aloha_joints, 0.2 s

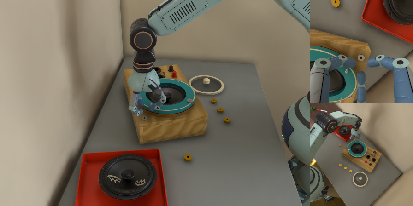R joints -19 43 78 -2 55 6, 564 199 127, 0 0 -100, 97 24 0, 28, tips 0 -22 133, 19 11 133, -19 11 133. Torso joints 318. Base. Camera 318 918 688, 23 -78 -58, -96 -28 1
[-0.337, 0.748, 1.357, -0.027, 0.966, 0.106, 0.19, 0.000, -0.022, 0.133, 0.019, 0.011, 0.133, -0.019, 0.011, 0.133, 0.318, 0.000, 0.000, 0.000]

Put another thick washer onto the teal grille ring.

[-0.335, 0.774, 1.365, -0.027, 0.932, 0.106, 0.19, 0.000, -0.022, 0.133, 0.019, 0.011, 0.133, -0.019, 0.010, 0.133, 0.318, 0.000, 0.000, 0.000]
